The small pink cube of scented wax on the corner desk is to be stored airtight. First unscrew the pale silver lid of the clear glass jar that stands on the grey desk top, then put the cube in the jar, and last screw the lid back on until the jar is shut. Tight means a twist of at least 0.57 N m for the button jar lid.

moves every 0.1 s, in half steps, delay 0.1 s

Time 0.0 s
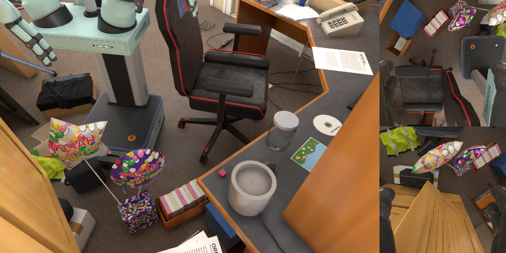C549 R369608411500600500599500483153t500408677i515590678m485590678e320512481 L479589447500600500401500517152t500592677i515409678m485409678e458499531

hold
R506500501t500504500i500497500m500497500 L506506501498502501500t500496500i500504500m500504500
R514500500t500507500i500493500m500493500 L512516500494504502500t500493500i500508500m500508500
R532502501t500509500i500490500m500490500 L526536500486506504500t500490500i500510500m500510500
R548504505t500510500i500490500m500490500 L540556500481510507500t500490500i500510500m500510500
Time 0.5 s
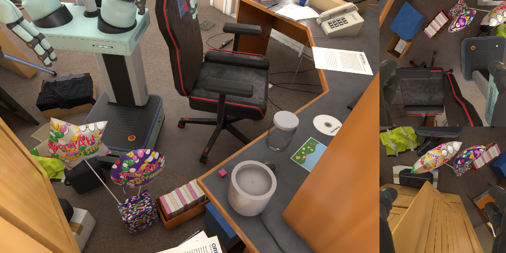C549 R370608411500600500599500483148t500414677i515584679m485584679e321512481 L480591446499600497402500519148t500586677i515416678m485416678e458499531

R564508507t500509499i500490499m500490499 L555572500475514509500t500491500i500510500m500510500
R574508505t500507499i500490499m500490499 L561582499471516511500t500493500i500510500m500510500
R573508503t500506500i500490500m500490500 L558582501470516512500t500494500i500504500m500504500
R566506503t500506500i500490500m500490500 L552572503472514508500t500494500i500504500m500504500
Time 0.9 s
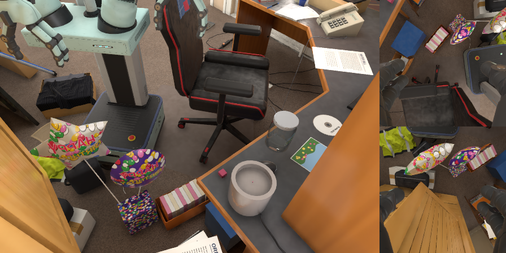C549 R384609412500600500599500483123t500425676i515570678m485570678e328514478 L491606446491598481404497529123t500575677i515429678m485429678e461500531

R558506506t500507500i500489500m500489500 L547562503474512507500t500502500
R551504505t500508500i500495500m500495500 L540554503478512507500t500491502i500513501m500513501
R544502503t500508500i500495500m500495500 L535546503482510505500t500501500i500501500m500501500
R539504501t500508500 L532540501483508504500t500498499i500499500m500499500
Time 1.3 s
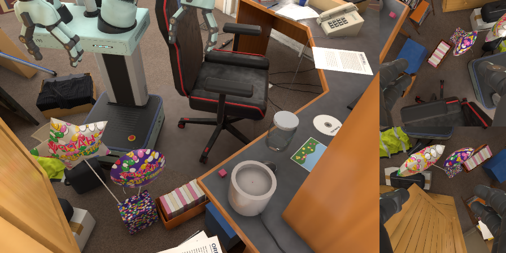C549 R395610413500600500599500483104t500434677i515560678m485560678e337518476 L500619446482592466408497539110t500569678i515436679m485436679e467501526

R534504502t500505501i500492500m500492500 L528536503484508505500t500492500i500504500m500504500
R535504503t500497500i500499500m500499500 L528536503484508505500t500499499i500498499m500498499
R538504504t500499500 L529536501486506504500
R540504503t500502500i500499500m500499500 L529534498485504502500
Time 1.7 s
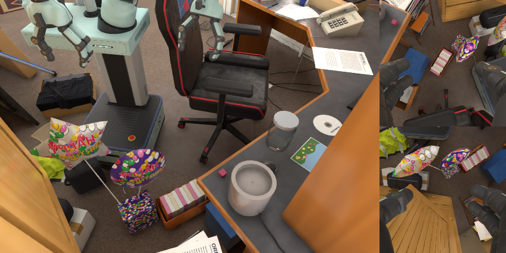C549 R403611414500600500598500483096t500438677i515556678m485556678e342520475 L506626446477587457410498544109t500566677i515435678m485435678e470503515

R539504501t500504500i500501500m500501500 L531534497483504504500
R542504502 L533536496482502505500e529532412
R550504504 L541544483478496502500e543548415
R554504503 L553552471471488502500
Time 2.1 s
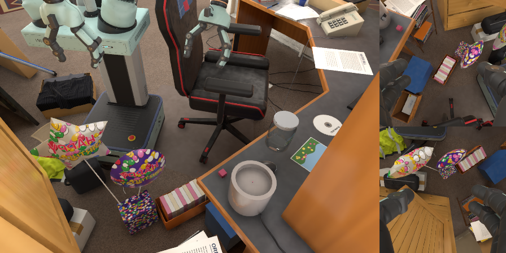C549 R411612414500600500598500483094t500441677i515557678m485557678e348523474 L512633445473581448411500546114t500569677i515433678m485433678e474507496

R545504504 L558554461468482502500
R529504501 L562550456468476502500
R513500501 L559544455469474501500
L558542458469472501500
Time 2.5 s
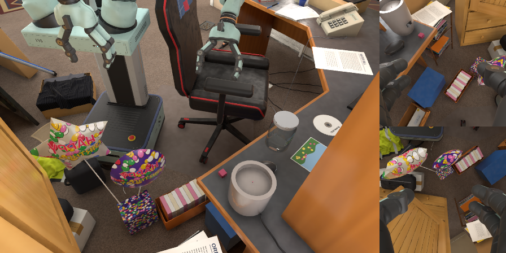C549 R420613414500600500599500483094t500441677i515557678m485557678e355527473 L524644436481567429406507532114t500569677i515432678m485432678e486521481

L561542458469472501500
L562542460468472502500
L562540463468474502500
L561540466471474502500
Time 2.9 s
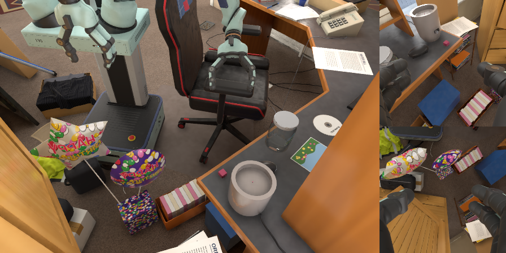C549 R420613414500600500599500483094t500441677i515557678m485557678e355527473 L538652427495550414401511512114t500569677i515432678m485432678e499537474

L563538469471472502500
L564536471468472502500
R501500502 L565536472468472502500
L565538475468474502500
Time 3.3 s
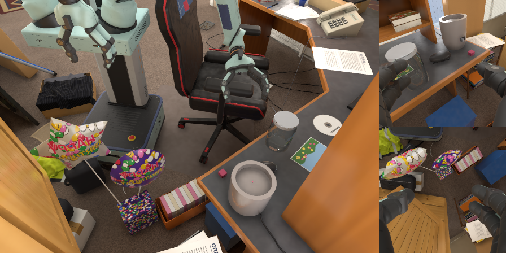C549 R420613414500600500599500483094t500441677i515557678m485557678e355527473 L552660421512531406401510491114t500569677i515432678m485432678e509555472

L564538478471474502500
L565536482471474502500
L559532484471474502500
L549528488475478502500
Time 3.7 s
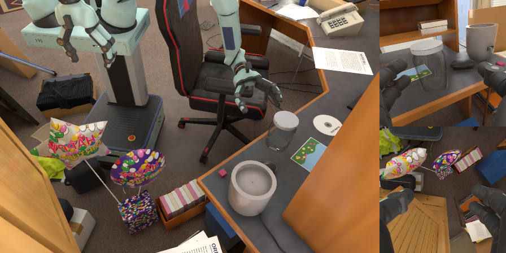C549 R420613414500600500599500483094t500441677i515557678m485557678e355527473 L567667418529511405404505471114t500569677i515432678m485432678e516574472

L535520492482484502500
L522512493487490501500
L510504496
hold
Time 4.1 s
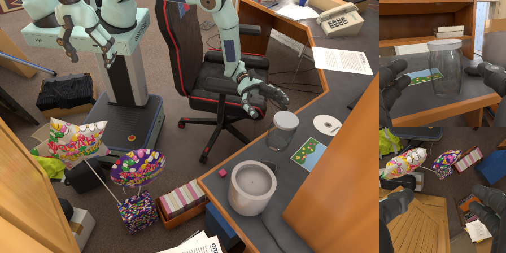C549 R420613414500600500599500483094t500441677i515557678m485557678e355527473 L574671417539500408408500461114t500569677i515432678m485432678e518587473

hold
L498498497
hold
R500500500500512500500 L501502494t500496500i500504500m500504500
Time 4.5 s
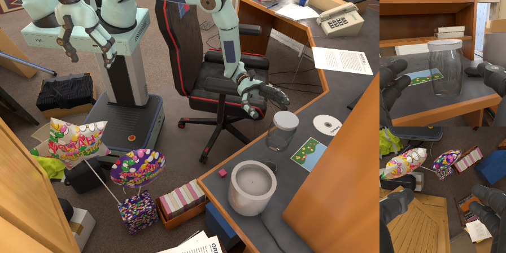C549 R420613414500600500599500483094t500441677i515557678m485557678e355527473 L574671416539500408408500461114t500569677i515432678m485432678e518587473

R498500501500534500500 L502506489i500504501m500504501
R498500501500558500500 L507514477t500485501i500512501m500512501
R501500502500578500500 L511524465t500499500i500502500m500502500
R501500502500590500500 L512530456t500498500i500503500m500503500
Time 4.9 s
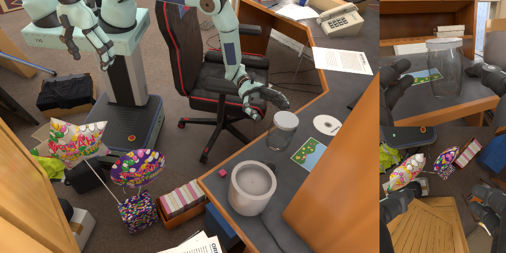C549 R420613415500600500589500455094t500441677i515557678m485557678e356527474 L575673413539500408408500461097t500560677i515440679m485440679e518589472

R501498502500594500500 L515530453t500505499i500497499m500497499
R500498500500594500500 L515528453i500498500m500498500
R500500500500594500500 L513522454t500502500
R500500500500596500500 L514516455
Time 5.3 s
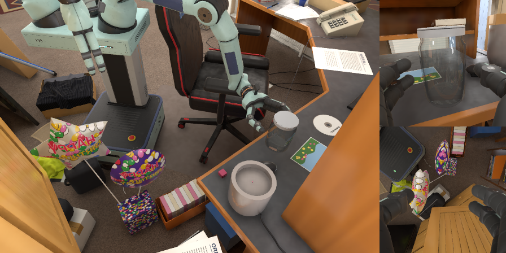C549 R420613414500600500541500409094t500441677i515557678m485557678e359526478 L578679403539499408408500461103t500564676i515438678m485438678e517597469

R498500501500596500500 L515510457
R499500503500598500500 L516504461t500497500i500501500m500501500
R501500502500598500500 L515500464t500494500i500504500m500504500
R501498502500598500500 L516498466t500491500i500508500m500508500
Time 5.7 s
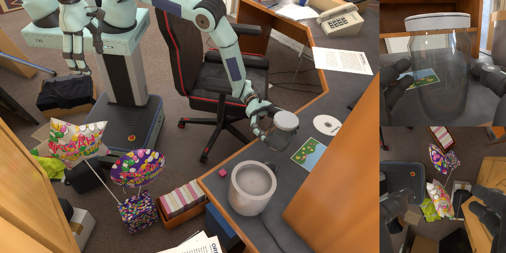C549 R420613415500600500472500404094t500441677i515557678m485557678e363525481 L581681394539499408408500461102t500563677i515438678m485438678e515602467

R500498500500600500500 L514498467t500490500i500510500m500510500
R498500501500600500500 L512500471i500511500m500511500
R501500502498598501500 L511500472t500495500i500511500m500511500
R501500502498598501500 L510500475t500496500i500511500m500511500
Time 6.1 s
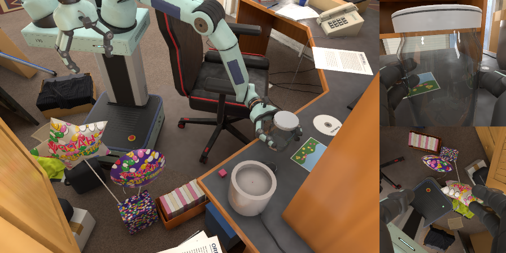C549 R420613414500600500416500446094t500441677i515557678m485557678e368525485 L584681387539500408408500461080t500552677i515450678m485450678e514605466

R501500502500600500500 L509498480t500493500i500511500m500511500
R498500501500602500500 L506498487t500491500i500505500m500505500
R498500501500604500500 L504500491t500490500i500505500m500505500
R500500500500604500500 Lt500489500i500507500m500507500
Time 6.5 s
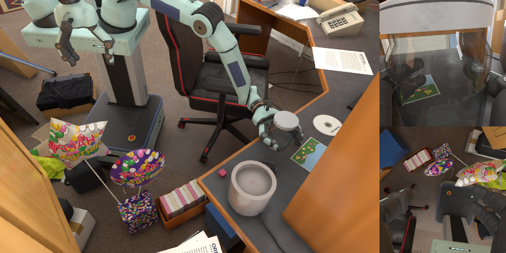C549 R420613415500600500401500515094t500441677i515557678m485557678e374527489 L586681383539500408408500461061t500544677i515460678m485460678e513607465

R500498500500592500500 Lt500489500i500510500m500510500
R500500500500574500500 Lt500489500i500511500m500511500
R500500500500550500500 Lt500497499i500502499m500502499
Lt500489496i500507497m500507497
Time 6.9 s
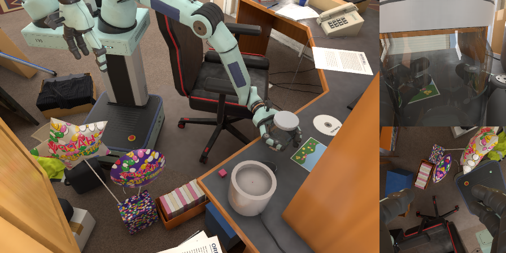C549 R420613414500600500428500569094t500441677i515557678m485557678e379529492 L586681383539500408408500461040t500533677i515470678m485470678e513607465

Lt500477491i500515495m500514495
R498500501498500501500 Lt500472488i500520493m500519493
Li500517495m500516495
R499498503500500500500 Lt500472489i500518496m500517496
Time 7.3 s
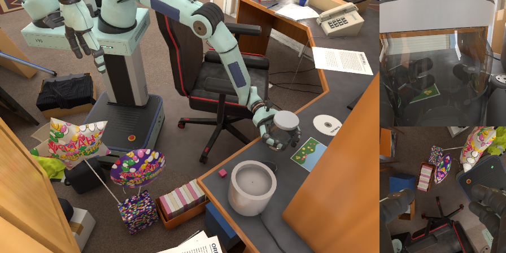C549 R420613414500600500432500573094t500441677i515557678m485557678e380529493 L586681383539500408408500461029t500528674i515476674m485476674e513607465

Lt500473490i500516497m500515497
hold
hold
L500492500
L498484501
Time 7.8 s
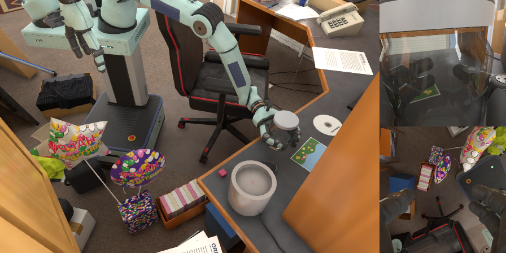C549 R420613415500600500432500573094t500441677i515557678m485557678e380529493 L586681383539500408408500461029t500528674i515476675m485477674e513607465

L491470501500502500500e497470488
L479462504500506500500e497458488
L459460507500512500500
L439466513500516500500
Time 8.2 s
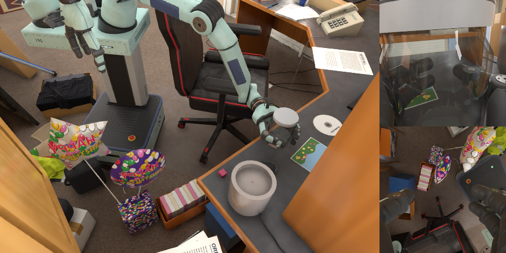C549 R420613414500600500432500573094t500441677i515557678m485557678e380529493 L585678383538500407407500462029t500528674i515476675m485477674e513602464

L417472515500524500500
L402476518500528500500
L396480519500532500500
L395482517500532500500
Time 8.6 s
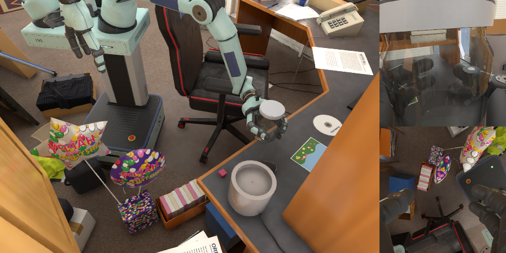C549 R420613414500600500432500573094t500441677i515557678m485557678e380529493 L568671386524500403403500476029t500528674i515476675m485477674e512591463

L395484517500532500500
L395482517500534500500
L393482519500534500500
L394482520500534500500
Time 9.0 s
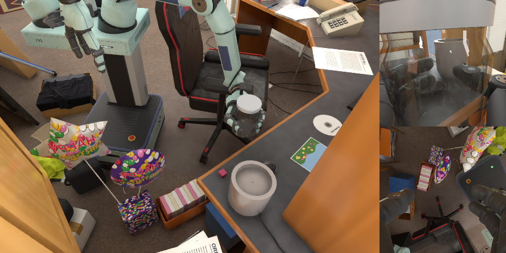C549 R420613414500600500432500573094t500441677i515557678m485557678e380529493 L546667390503500400400500497029t500528674i515476675m485477674e512584463

L393482519500532500500
L395482517500532500500
L394482516500534500500
L395482517500534500500e492480495
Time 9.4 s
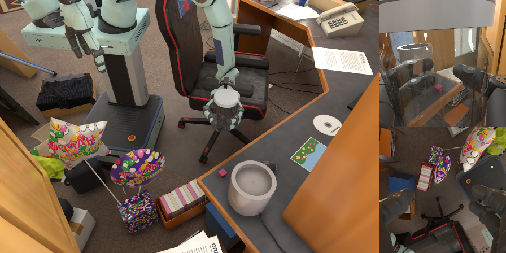C549 R420613414500600500432500573094t500441677i515557678m485557678e380529493 L523664393482500402402500518029t500528674i515476675m485477674e512578464

L393482519500534500500
R500500500 L392484517500532500500
L392482517500532500500
L392482517500534500500
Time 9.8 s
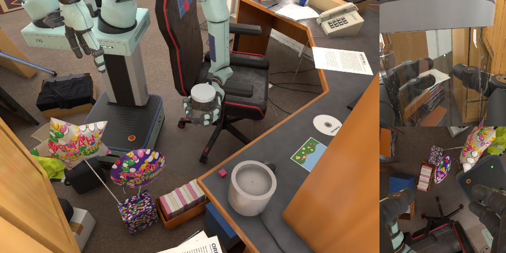C549 R420613414500600500432500573094t500441677i515557678m485557678e380529493 L501660397461500408408500539029t500528674i515476675m485477674e510573463

L392482517499534498500
L392484517499532498500e481484481
L392484517500532500500t500472489m500514498e475480476
L394482516500532500500e470478472
